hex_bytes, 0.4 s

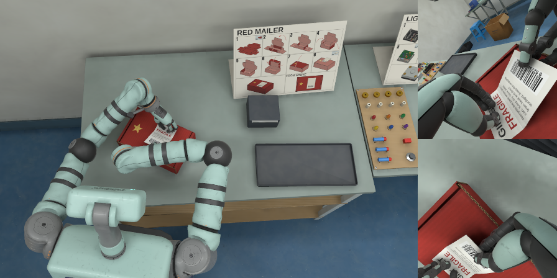R -191 1289 467, 40 42 81, -19 91 -38, 0, tips 12 30 104, 17 40 105, 4 42 104. L -155 1309 546, -1 99 -11, -90 4 44, 10, tips 14 -32 102, 18 -51 103, 4 -57 103. Base. Camera 1395, 1 93 36, 100 -1 0

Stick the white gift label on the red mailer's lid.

8057FB7FA800800800CD380A79380B7FF89D7EC80088380B8008008008008008009DD7F98308058008008008007E6815800800800
